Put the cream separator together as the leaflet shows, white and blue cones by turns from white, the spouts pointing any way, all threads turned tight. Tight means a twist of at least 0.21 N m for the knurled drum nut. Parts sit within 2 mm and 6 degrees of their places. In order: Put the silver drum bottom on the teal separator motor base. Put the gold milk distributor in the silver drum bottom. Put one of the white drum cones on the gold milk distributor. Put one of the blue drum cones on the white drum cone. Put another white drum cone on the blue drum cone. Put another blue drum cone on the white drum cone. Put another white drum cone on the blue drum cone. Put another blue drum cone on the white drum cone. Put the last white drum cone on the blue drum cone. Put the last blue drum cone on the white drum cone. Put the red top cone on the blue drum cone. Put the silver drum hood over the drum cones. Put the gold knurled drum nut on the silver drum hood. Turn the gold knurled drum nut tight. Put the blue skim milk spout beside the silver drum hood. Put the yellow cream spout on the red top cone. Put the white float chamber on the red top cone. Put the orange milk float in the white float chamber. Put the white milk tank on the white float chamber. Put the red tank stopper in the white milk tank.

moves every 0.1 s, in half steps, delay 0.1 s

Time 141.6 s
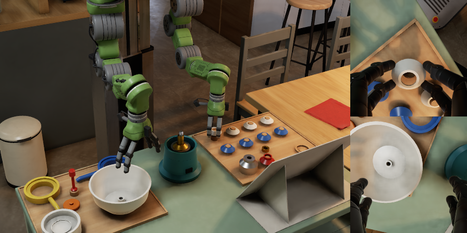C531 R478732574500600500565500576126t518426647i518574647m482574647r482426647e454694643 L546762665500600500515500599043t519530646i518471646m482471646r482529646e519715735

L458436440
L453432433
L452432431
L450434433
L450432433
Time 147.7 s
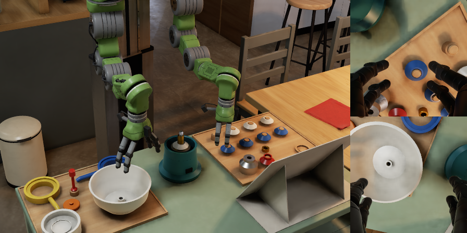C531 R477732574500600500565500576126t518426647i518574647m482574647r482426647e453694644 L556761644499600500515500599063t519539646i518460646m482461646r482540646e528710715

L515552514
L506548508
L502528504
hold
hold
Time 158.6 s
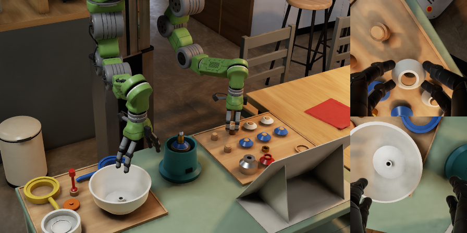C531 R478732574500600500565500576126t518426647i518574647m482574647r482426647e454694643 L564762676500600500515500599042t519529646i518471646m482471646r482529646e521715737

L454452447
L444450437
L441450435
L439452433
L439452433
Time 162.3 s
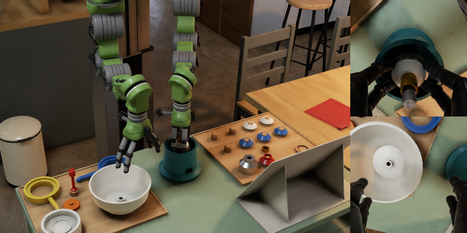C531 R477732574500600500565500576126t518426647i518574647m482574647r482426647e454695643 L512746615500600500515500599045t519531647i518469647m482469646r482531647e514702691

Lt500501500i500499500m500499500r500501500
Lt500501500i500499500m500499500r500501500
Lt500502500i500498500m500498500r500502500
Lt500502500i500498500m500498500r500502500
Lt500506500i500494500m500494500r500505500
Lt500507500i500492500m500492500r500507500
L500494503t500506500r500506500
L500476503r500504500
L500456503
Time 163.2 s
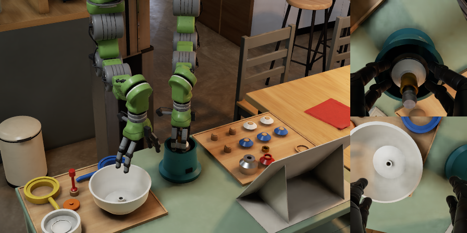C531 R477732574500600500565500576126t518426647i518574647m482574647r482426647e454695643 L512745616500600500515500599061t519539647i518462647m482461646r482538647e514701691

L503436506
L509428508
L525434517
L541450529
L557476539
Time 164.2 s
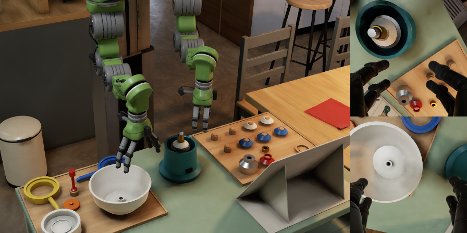C531 R477732574500600500564500576126t518426647i518574647m482574647r482426647e454695643 L535734630499600499515501599063t519539647i518461647m482461646r482539647e523696704

L577550552
L577550552
L577550552
L579550550
L579550550
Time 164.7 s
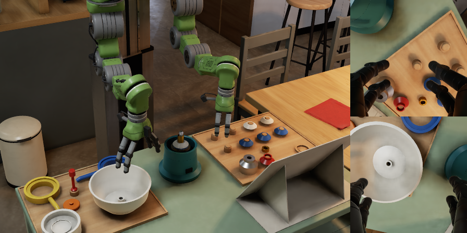C531 R477732574500600500565500576126t518426647i518574647m482574647r482426647e454695643 L556748643499600500515500599063t519539647i518461647m482461646r482539647e529705713

L577550552
L573550551
L567548545
L548548533
L528546520
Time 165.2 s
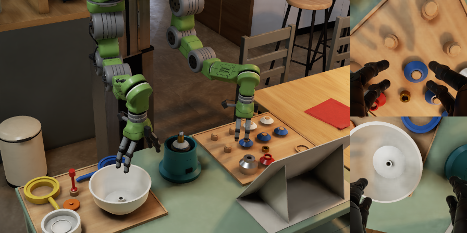C531 R478732574500600500565500576126t518426647i518574647m482574647r482426647e454695643 L576762656499600500515500599063t519539647i518461647m482461646r482539647e533712719

L513544509
L504542504
L500526503
hold
hold
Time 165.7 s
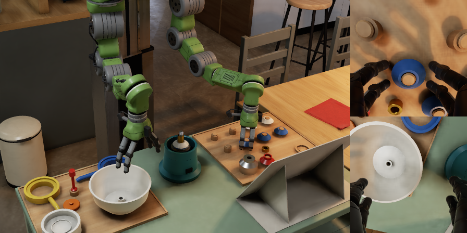C531 R478732574500600500565500576126t518426647i518574647m482574647r482426647e454695643 L579772657500600500515500599063t519539647i518461647m482461646r482539647e534716720

Lt500497500i500503500m500503500r500497500
Lt500492500i500508500m500508500r500492500
Lt500498500i500502500m500502500r500498500
Lt500495499i500507499m500507499r500493499
Lt500498500i500502500m500502500r500498500
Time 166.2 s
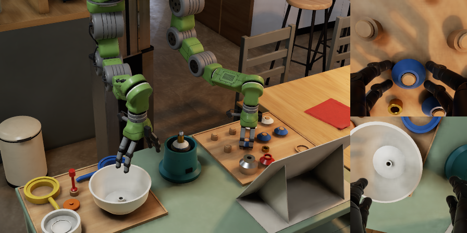C531 R478732574500600500565500576126t518426647i518574647m482574647r482426647e454695643 L579772657500600500515500599050t519533646i518467646m482467646r482533646e534716720

Lt500495500i500505500m500505500r500495500
Lt500496500i500504500m500504500r500496500
Lt500499500i500501500m500501500r500499500
Lt500497499i500505499m500505499r500495499
Lt500495499i500508499m500508499r500492499
L499496501
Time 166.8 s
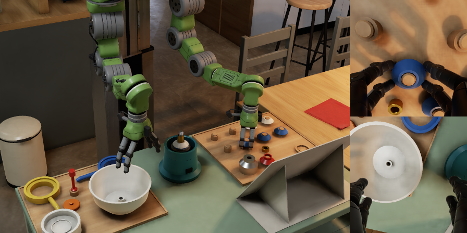C531 R478732574500600500565500576126t518426647i518574647m482574647r482426647e454695643 L578772657500600500515500599044t519530646i518470646m482470646r482530646e533716720

L499476501
L496456499
L487450493r500493498
L474452487
L451448471
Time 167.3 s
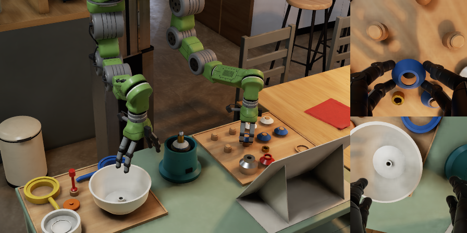C531 R478732574500600500565500576126t518426647i518574647m482574647r482426647e454695643 L577763656500600500514500599043t519530646i518471647m482471646r482529646e533712719

L429446456
L420444451
L419446450
L419446450
L417446451
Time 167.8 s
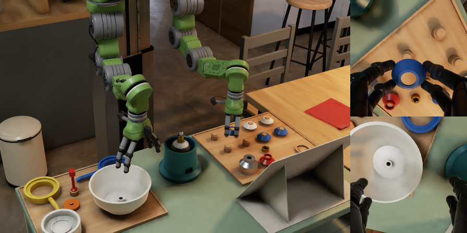C531 R477732574500600500565500576126t518426647i518574647m482574647r482426647e454695643 L557749644501600500515500599043t519530646i518471647m482471646r482529646e528706712

L417446451
L417446451
L420444451
L420446451
L417448451
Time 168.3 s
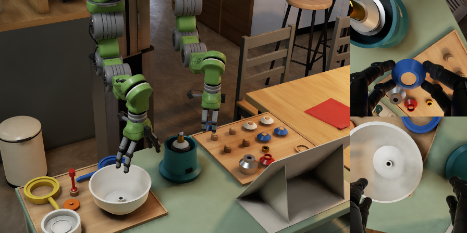C531 R477732574500600500565500576126t518426647i518574647m482574647r482426647e454695643 L535734630501600500514500599043t519530646i518471647m482471646r482529646e521696700

L419454452
L427472458
L439492466
L455510475
L470518483
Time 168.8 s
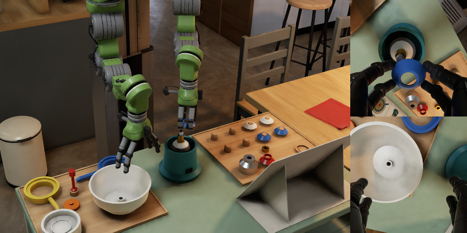C531 R477732574500600500565500576126t518426647i518574647m482574647r482426647e454695643 L515727617500600501515499599043t519530646i518471647m482471646r482529646e514691689

L484514494
hold
hold
hold
hold
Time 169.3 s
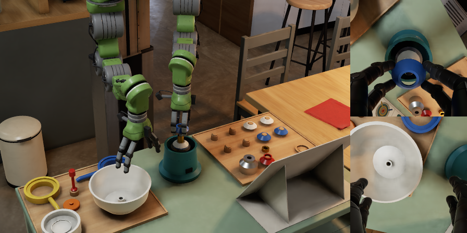C531 R477732574500600500564500576126t518426647i518574647m482574647r482426647e454695643 L512729616500600500515500599043t519530646i518471647m482471646r482529646e513693689

hold
hold
L502498504
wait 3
L501504501
L501514501
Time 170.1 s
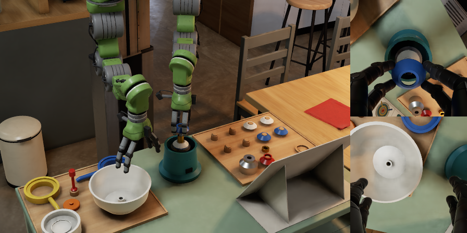C531 R477732574500600500565500576126t518426647i518574647m482574647r482426647e454695643 L512730616500600500515500599043t519530646i518471647m482471646r482529646e514693689

L502530504e503516503
L500546506e500520508
L500554503e499524510
L500554503
L500538503
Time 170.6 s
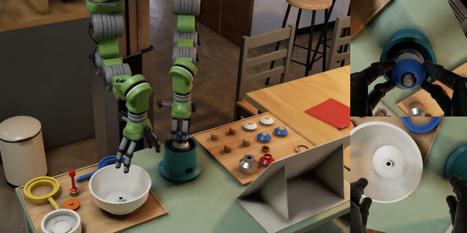C531 R477732574500600500564500576126t518426647i518574647m482574647r482426647e454695643 L512741616500600500515500599043t519530646i518471647m482471646r482529646e514699690

L500524503
hold
L500502503
hold
hold
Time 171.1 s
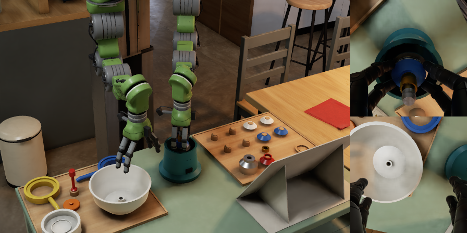C531 R477732574500600500565500576126t518426647i518574647m482574647r482426647e454695643 L512745616500600500515500599043t519529646i518471647m482471646r482529646e514701691

Lt500497500i500505499m500505499r500496500
Lt500499500i500502500m500502500r500499500
Lt500501500i500499500m500499500r500501500
Lt500501500
Lt500502500i500498500m500498500r500501500
Lt500502500i500497500m500497500r500502500
Lt500506500i500493500m500494500r500506500
L500494503t500507500i500492500m500492500r500508500
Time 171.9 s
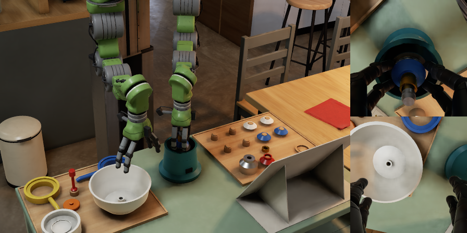C531 R477732574500600500565500576126t518426647i518574647m482574647r482426647e454695643 L512746616500600500515500599049t519533647i518467647m482468647r482532646e514701691

L500476503m500494500
L500456503i500497500
L503438506
L508430512
L521436525
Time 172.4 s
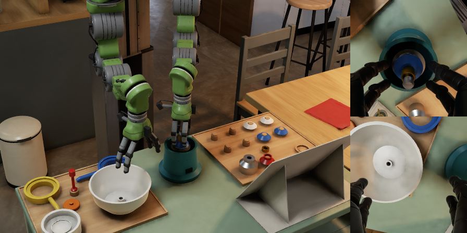C531 R477732574500600500565500576126t518426647i518574647m482574647r482426647e454695643 L513735616500600500515500599062t519539647i518461647m482461647r482539646e514694691

L537452539
L555474556
L565494568
Re501502499 L570516572e524500563
L571532571e521518560
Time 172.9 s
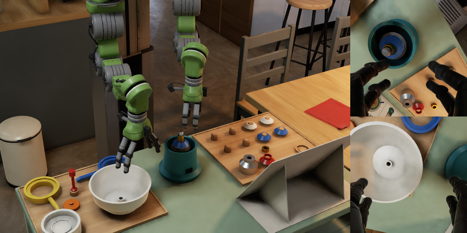C531 R478732574500600500564499576126t518426647i518574647m482574647r482426647e454695643 L526727629500600499515501599062t519539647i518461647m482461647r482539646e519691704

L570540572
L570542572
L571540571
L570542572
L570542572
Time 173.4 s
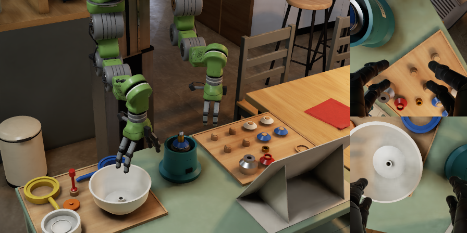C531 R477732574500600500565499576126t518426647i518574647m482574647r482426647e454695643 L546739649499600499515501599062t519539647i518461647m482461647r482539646e523700720

L570540572
L568540571
L568540571
L570542572
L568540571
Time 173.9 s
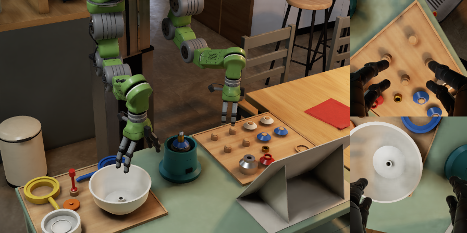C531 R478732574500600500565500576126t518426647i518574647m482574647r482426647e454695643 L563749666499600499515501599062t519539647i518461647m482461647r482539646e524707731

L568540571
L567540569
L564540567
L556540560
L540540542
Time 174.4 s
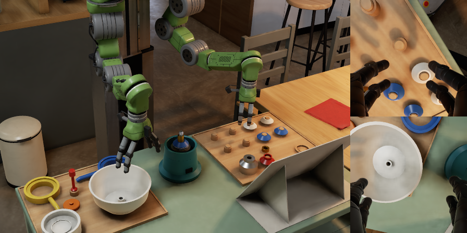C531 R478732574500600500565500576126t518426647i518574647m482574647r482426647e454695643 L581760684499600499515501599062t519539647i518461647m482461647r482539646e526712736

L522540526
L510544512
L503542506
L500524503
L499508501
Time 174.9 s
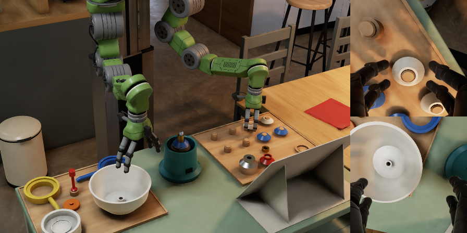C531 R478732574500600500565500576126t518426647i518574647m482574647r482426647e454695643 L586771689499600500515500599062t519539647i518461647m482461647r482539646e526716737

hold
hold
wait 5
L497498500t499494500i500506500m500506500r500494500
Lt499489500i500511500m500511500r500489500
Lt500497500i500505500m500505500r500495500
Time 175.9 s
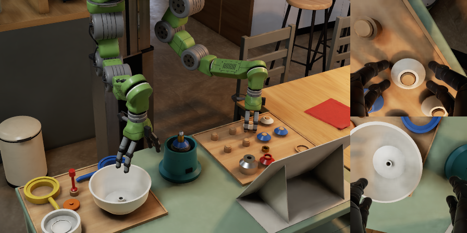C531 R478732574500600500565500576126t518426647i518574647m482574647r482426647e454695643 L586772689500600500515500599056t518535647i518463647m482464647r482536646e526717737

Lt500494499i500510499m500509499r500491499
Lt500496500i500504500m500504500r500497500
Lt500498500i500503500m500503500
Lt500495499i500508498m500507498r500492498
Lm500508498r500492498
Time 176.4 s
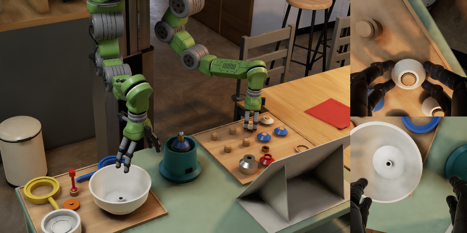C531 R478732574500600500565500576126t518426647i518574647m482574647r482426647e454695643 L586772689500600500515500599045t518530647i518470647m482470647r482530647e526717737

hold
hold
L497478500
L494456497
L488450492
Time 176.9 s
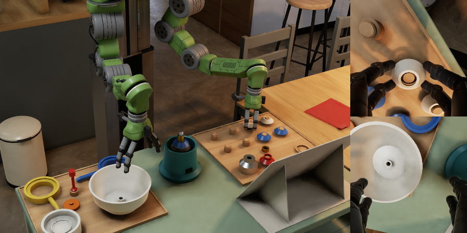C531 R478732574500600500565500576126t518426647i518574647m482574647r482426647e454695643 L586767689500600500515500599043t519530646i518471646m482471646r482529646e526715737

L479456481
L459458462
L441458443
L432458432
Re501498499 L429458429e500494473
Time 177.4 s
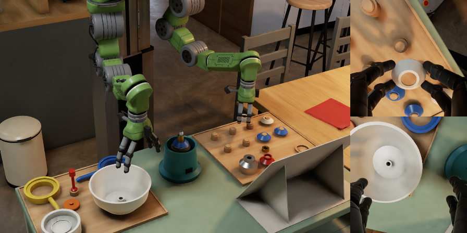C531 R478732574500600500565500576126t518426647i518574647m482574647r482426647e454695643 L574756677501600500515500599043t519530646i518471646m482471646r482529646e525711734

L426458430
L428458431
L429458429
L429458429
L428458431
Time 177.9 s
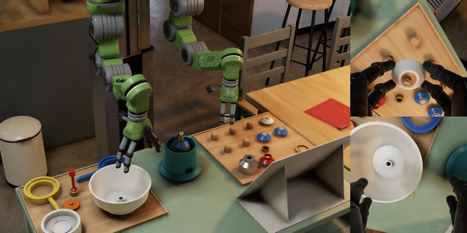C531 R478732574500600500564500576126t518426647i518574647m482574647r482426647e454695643 L554744657501600500514500599043t519530646i518471646m482471646r482529646e524706724

L428458431
L428458431
L428458431
L431456431
L431458431e485460437
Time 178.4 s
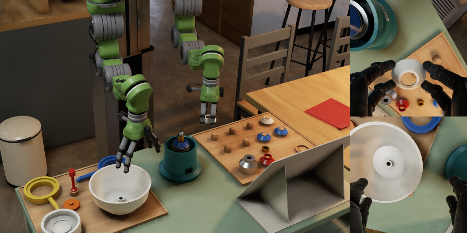C531 R477732574500600500565500576126t518426647i518574647m482574647r482426647e454695643 L534733638500600501514499599043t519530646i518471646m482471646r482529646e521698708

Re501500499 L428460431e480452439
L429464432
L435480438
L442496444
L459510459
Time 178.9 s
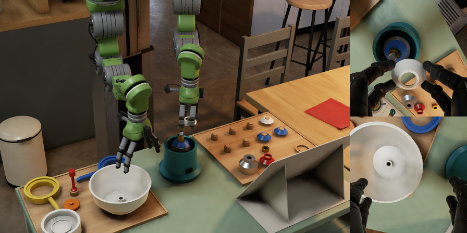C531 R477732574500600500565500576126t518426647i518574647m482574647r482426647e454695643 L516727620500600501514499599043t519530646i518471646m482471646r482529646e515689692

L475518474
L488514489
hold
hold
hold
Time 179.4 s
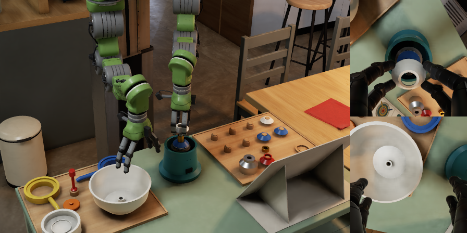C531 R478732574500600500564500576126t518426647i518574647m482574647r482426647e454695643 L512729616500600500515500599043t519530646i518471646m482471646r482529646e513692689

hold
hold
hold
L502500504
hold
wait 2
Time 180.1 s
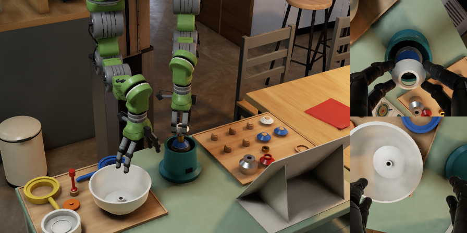C531 R477732574500600500565500576126t518426647i518574647m482574647r482426647e454695643 L512730616500600500515500599043t519530646i518471646m482471646r482529646e514692689

L501504501
L501512501
L500528503
L500544503e501528501
L500552503e502532504
L502550504e500532506
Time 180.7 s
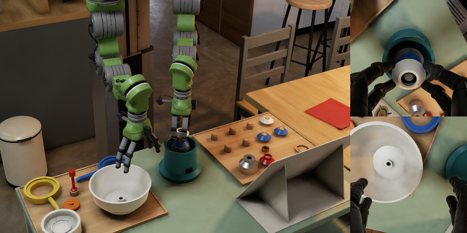C531 R477732574500600500565500576126t518426647i518574647m482574647r482426647e454695643 L512737615500600500515500599043t519530646i518471646m482471646r482529646e514698690

L502536504
L500522503
L500510503
hold
hold
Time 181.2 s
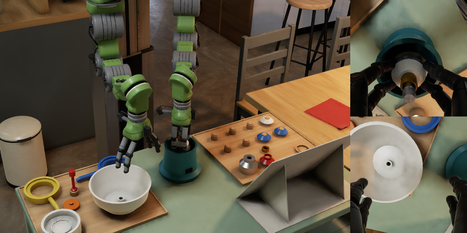C531 R477732574500600500565500576126t518426647i518574647m482574647r482426647e454695643 L512745616500600500515500599043t519530646i518471646m482471646r482529646e514702690

Lt500498499i500503499m500503499r500497499
Lt500501500i500501500m500501500r500500501
Li500499500m500499500r500501500
Lt500501500i500498500m500498500r500501500
Lt500502500i500498500m500497500r500502500
Lt500503500i500497500m500497500r500503500
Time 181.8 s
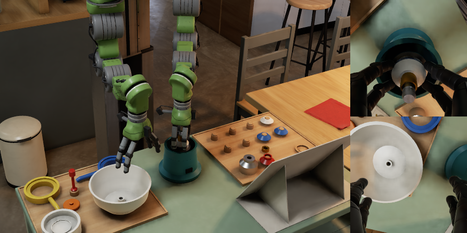C531 R477732574500600500565500576126t518426647i518574647m482574647r482426647e454695643 L512745616500600500515500599047t519532646i518469646m482469646r482531646e514702691

Lt500507500i500492500m500492500r500508500
L500494503
L500476503
L500454503t500502500
L505436507
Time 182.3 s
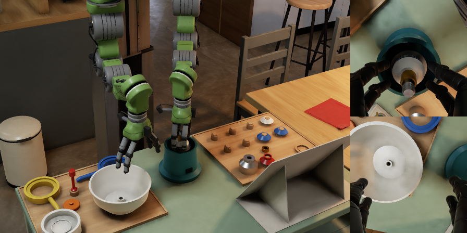C531 R477732574500600500565500576126t518426647i518574647m482574647r482426647e454695643 L512740616500600500514500599062t519539646i518461646m482461646r482539646e514699690

L513430512
L532440521
L552456535
L570484545
L582510553
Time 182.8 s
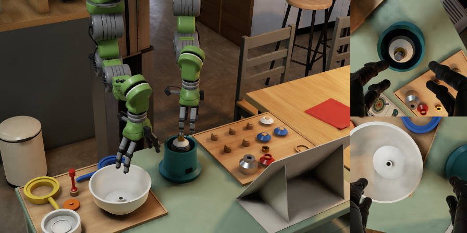C531 R477732574500600500564499576126t518426647i518574647m482574647r482426647e454695643 L523727622500600499515501599063t519539646i518461646m482461646r482539646e518691695

L586530557
L586540557
L587544556
L587542556
L587542559
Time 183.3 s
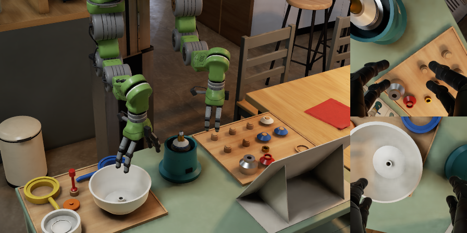C531 R477732574500600500565500576126t518426647i518574647m482574647r482426647e454695643 L547737637499600499515501599063t519539646i518461646m482461646r482539646e526699707

L587542559
L587542556
L587542556501500499500
L586542557
L586542557
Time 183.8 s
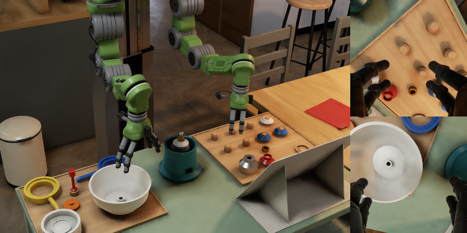C531 R478732574500600500565500576126t518426647i518574647m482574647r482426647e454695643 L571749652499600500515500599063t519539646i518461646m482461646r482539646e533707716

L586542557
L584542556
L584540553
L577540549
L555542537
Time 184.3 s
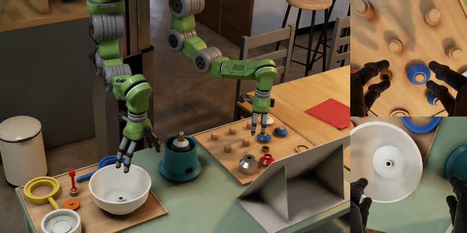C531 R478732574500600500565500576126t518426647i518574647m482574647r482426647e454696643 L594761666499600500515500599063t519539646i518461646m482461646r482539646e541712720

L532542521
L515544511
L503544506
L499526501
hold
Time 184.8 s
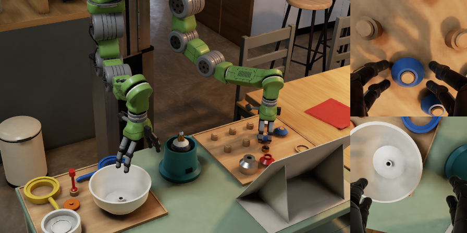C531 R478732574500600500565500576126t518426647i518574647m482574647r482426647e454696643 L598772669500600500515500599063t519539646i518461646m482461646r482539646e542717721

L500498500
hold
Lt500497500i500503500m500503500r500497500
Lt500492500i500508500m500508500r500492500
Lt500495500i500504500m500504500r500496500
L497498500t500496499i500507499m500507499r500493499
Lt500498500i500502500m500502500r500498500
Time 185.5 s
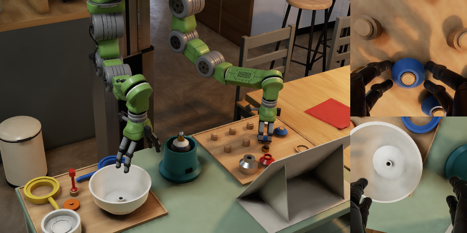C531 R478732574500600500565500576126t518426647i518574647m482574647r482426647e454695643 L598772668500600500515500599052t519533646i518466646m482466646r482534646e542717721

Lt500496500i500504500m500504500r500496500
Lt500496501i500504501m500504501r500496501
Lt500500501i500501500m500501500r500499500
Lt500497499i500506499m500505499r500495499
Lt500495498i500508498m500508498r500492498
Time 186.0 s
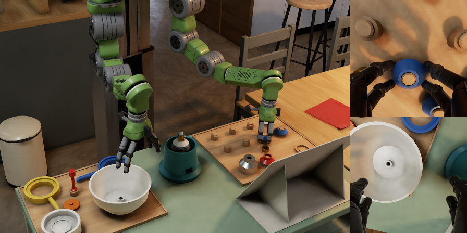C531 R478732574500600500565500576126t518426647i518574647m482574647r482426647e454695643 L598771668500600500515500599045t519531647i518470646m482470646r482530646e542717721

L500500503
L500496503m500506499
L497478503
L494458500
L487454493
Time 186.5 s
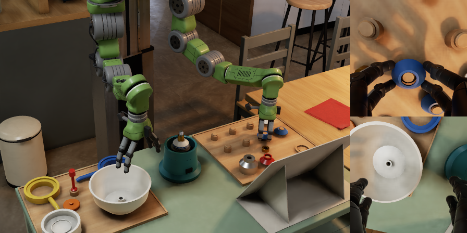C531 R478732574500600500565500576126t518426647i518574647m482574647r482426647e454695643 L598766668500600500515500599043t519530646i518471646m482471646r482529646e542715721

L477456487
L454458474
L433456460
L420458454
L416458450
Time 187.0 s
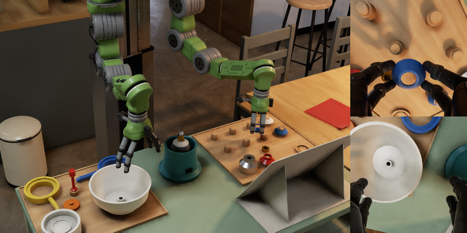C531 R478732574500600500565500576126t518426647i518574647m482574647r482426647e454695643 L584755660501600500515500599043t519530646i518471646m482471646r482529646e537711718

L416460450
L416458450
L416458450
L416458450
L416458450
